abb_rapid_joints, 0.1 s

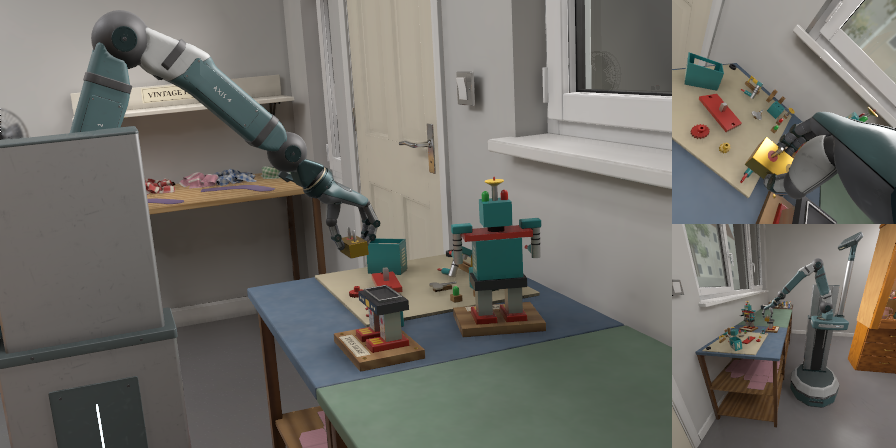R joints 85 14 121 4 5, 120 -518 177, 5 -6 -100, 1 -100 6, 34, tips 15 22 124, 24 70 126, 7 71 125. Torso joints 561. Base. Camera -1332 -76 557, 94 -26 -22, -29 -95 -8
MoveAbsJ [85.4,14.2,121.3,4.2,4.8], vmax, fine, tool0;
g_MoveTo 33.8;
Set_thumb [15.5,21.7,124.3];
Set_index [23.9,70.4,125.5];
Set_middle [6.7,70.5,125.0];
Set_torso [560.8];
Set_base [0.0,0.0,0.0];

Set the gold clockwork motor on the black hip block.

g_MoveTo 18.8;
Set_thumb [16.1,36.5,121.0];
Set_index [22.9,62.8,124.1];
Set_middle [6.4,63.2,122.8];
Set_base [-54.3,0.0,-0.1];
